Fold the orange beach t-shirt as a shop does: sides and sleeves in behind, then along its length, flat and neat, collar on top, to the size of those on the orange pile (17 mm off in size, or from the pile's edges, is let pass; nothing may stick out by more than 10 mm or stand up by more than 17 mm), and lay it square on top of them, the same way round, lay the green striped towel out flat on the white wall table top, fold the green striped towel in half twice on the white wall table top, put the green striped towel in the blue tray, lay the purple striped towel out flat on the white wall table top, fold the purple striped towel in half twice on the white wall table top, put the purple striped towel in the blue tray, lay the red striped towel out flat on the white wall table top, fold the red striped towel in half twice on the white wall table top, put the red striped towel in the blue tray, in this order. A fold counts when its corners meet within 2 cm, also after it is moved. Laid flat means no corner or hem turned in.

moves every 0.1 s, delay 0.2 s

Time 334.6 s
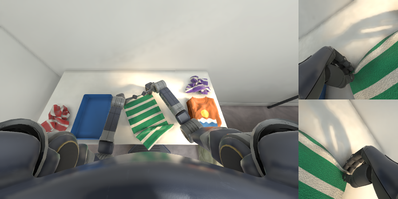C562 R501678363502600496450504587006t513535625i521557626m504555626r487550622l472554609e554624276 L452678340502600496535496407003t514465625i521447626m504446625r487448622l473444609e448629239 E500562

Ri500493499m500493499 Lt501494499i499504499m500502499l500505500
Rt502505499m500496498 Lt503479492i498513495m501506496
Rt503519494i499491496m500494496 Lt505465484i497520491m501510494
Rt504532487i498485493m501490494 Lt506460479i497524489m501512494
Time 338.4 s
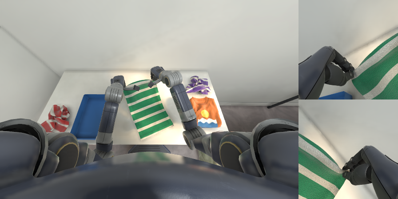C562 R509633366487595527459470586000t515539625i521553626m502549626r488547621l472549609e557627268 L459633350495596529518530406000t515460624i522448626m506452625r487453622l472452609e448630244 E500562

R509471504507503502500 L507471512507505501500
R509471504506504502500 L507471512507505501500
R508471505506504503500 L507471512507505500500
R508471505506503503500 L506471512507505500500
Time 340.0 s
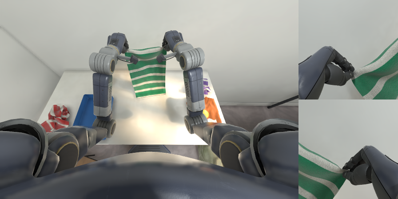C562 R523582379485577562482437575000t515540625i521553626m502549627r488547621l472549609e558620284 L470582375507577563492564423000t515459624i522447626m506452625r487453622l472452609e447622280 E500562

R504477514505502501500 L504477519505503500500
R503479517504502501500 L502478521504502500500
R503482518504502501500 L502481522504502499500
R502484517504502501500 L502484520504502499500
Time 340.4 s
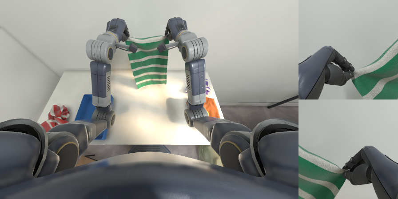C562 R525571384486572568486431571000t515540625i521553626m502549627r488547621l472549609e558616291 L472571383510572569489569429000t515459624i522447626m506452625r487453622l472452609e446617289 E500562

R501488514 L501488515
R501491510502501500500 L500491511502500499500e496492509
R501495504 L500495505
hold
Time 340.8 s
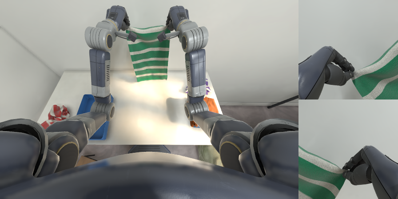C562 R526565392487569571489428568000t515540625i521553626m502549627r488547621l472549609e558611297 L473564392513569571488572432000t515459624i522447626m506452625r487453622l472452609e446611296 E500562

hold
hold
hold
hold
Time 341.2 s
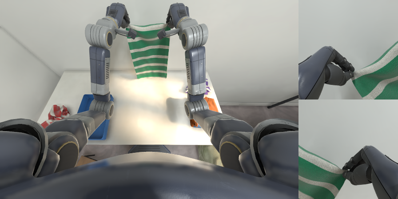C562 R526564394488568572489427567000t515540625i521553626m502549627r488547621l472549609e558610298 L473563394513568572488573433000t515459624i522447626m506452625r487453622l472452609e445610297 E500562

hold
hold
hold
hold
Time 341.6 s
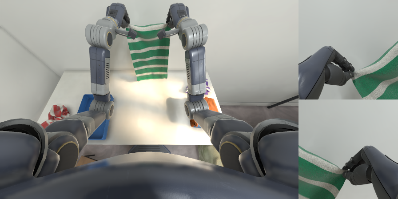C562 R526564394488568572489427567000t515540625i521553626m502549627r488547621l472549609e557610298 L473563394513568572488573433000t515459624i522447626m506452625r487453622l472452609e445610297 E500562

hold
hold
hold
hold
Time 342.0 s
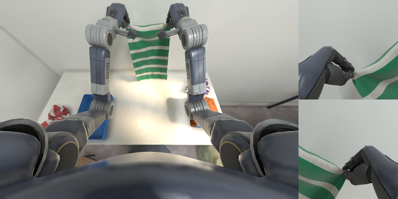C562 R526564394488568572489427567000t515540625i521553626m502549627r488547621l472549609e557610298 L473563394513568572488573433000t515459624i522447626m506452625r487453622l472452609e445610297 E500562

R500503494 L500503494
R500507489 L500507489500500501500
R500512484 L500512484
R500515480499500500500 L500515480499500500500
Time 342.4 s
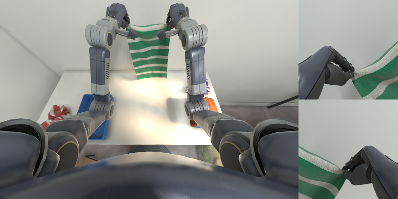C562 R526564393488568572489427567000t515540625i521553626m502549627r488547621l472549609e557611297 L473564393513568572488573433000t515459624i522447626m506452625r487453622l472452609e445611296 E500562

R500519477 L500519477
R500521475499500500500 L499521475499500500500
R500522475 L499522475
R500523475498500500500 L500523475498501501500
